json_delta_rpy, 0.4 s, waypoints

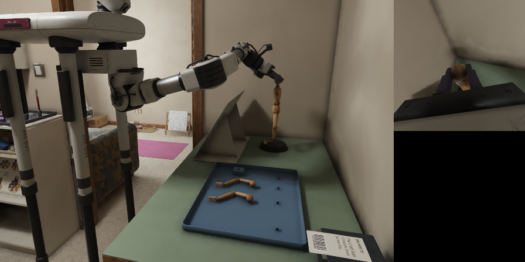R 795 377 341, 72 43 -54, 49 -87 -5, 32. Base. Camera 786 -991 477, -25 93 -28, 96 26 -1

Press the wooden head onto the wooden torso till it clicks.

{"arm": {"position": {"x": 0.4, "y": 1.1, "z": -16.0}, "rotation": {"roll": -0.2, "pitch": 0.4, "yaw": 0.0}, "grip": 0.00}, "base": {"forward": -0.1, "left": 0.0, "turn_left": 0.0}}
